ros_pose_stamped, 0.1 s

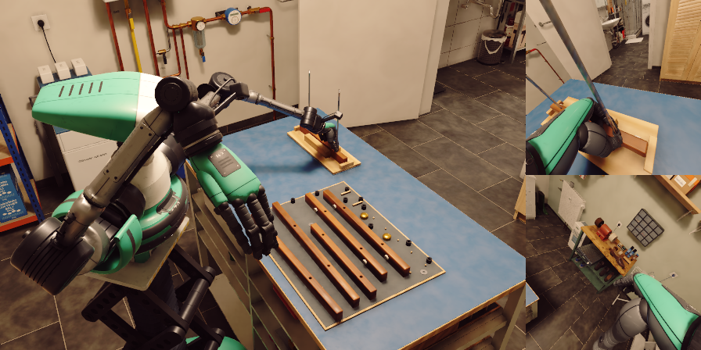R 430 -321 594, 0 0 -100, 88 -48 -1, 96, tips 15 -12 123, 21 106 124, 4 106 125, -13 107 122, -28 104 102. L 404 744 70, 37 -1 -93, -1 -100 1, 3, tips 15 -35 125, 15 -62 126, 7 -44 65, -10 -43 57, -22 -41 52. Base. Camera 646 -847 1096, -26 77 -58, 95 29 -5
right_pose: {position: {x: 0.4298, y: -0.3211, z: 0.5943}, orientation: {x: -0.860, y: -0.510, z: 0.000, w: 0.003}}
right_gripper: {position: 0.0960}
right_thumb: {thumb_x: 0.0150, thumb_y: -0.0120, thumb_z: 0.1231}
right_index: {index_x: 0.0211, index_y: 0.1056, index_z: 0.1242}
right_middle: {middle_x: 0.0040, middle_y: 0.1063, middle_z: 0.1253}
right_ring: {ring_x: -0.0125, ring_y: 0.1067, ring_z: 0.1216}
right_little: {little_x: -0.0281, little_y: 0.1044, little_z: 0.1022}
left_pose: {position: {x: 0.4041, y: 0.7440, z: 0.0695}, orientation: {x: 0.982, y: -0.002, z: 0.189, w: 0.003}}
left_gripper: {position: 0.0028}
left_thumb: {thumb_x: 0.0154, thumb_y: -0.0350, thumb_z: 0.1246}
left_index: {index_x: 0.0154, index_y: -0.0615, index_z: 0.1262}
left_middle: {middle_x: 0.0065, middle_y: -0.0441, middle_z: 0.0648}
left_ring: {ring_x: -0.0104, ring_y: -0.0427, ring_z: 0.0572}
left_little: {little_x: -0.0216, little_y: -0.0407, little_z: 0.0523}
base: {forward: 0.0000, left: 0.0000, turn_left: 0.000}

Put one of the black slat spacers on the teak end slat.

right_pose: {position: {x: 0.4302, y: -0.3212, z: 0.5941}, orientation: {x: -0.860, y: -0.510, z: 0.000, w: 0.003}}
left_pose: {position: {x: 0.4054, y: 0.7427, z: 0.0691}, orientation: {x: 0.982, y: -0.002, z: 0.188, w: 0.004}}
left_gripper: {position: 0.0047}
left_thumb: {thumb_x: 0.0154, thumb_y: -0.0330, thumb_z: 0.1246}
left_index: {index_x: 0.0154, index_y: -0.0618, index_z: 0.1258}
left_middle: {middle_x: 0.0064, middle_y: -0.0440, middle_z: 0.0655}
left_ring: {ring_x: -0.0106, ring_y: -0.0429, ring_z: 0.0570}
left_little: {little_x: -0.0207, little_y: -0.0406, little_z: 0.0529}
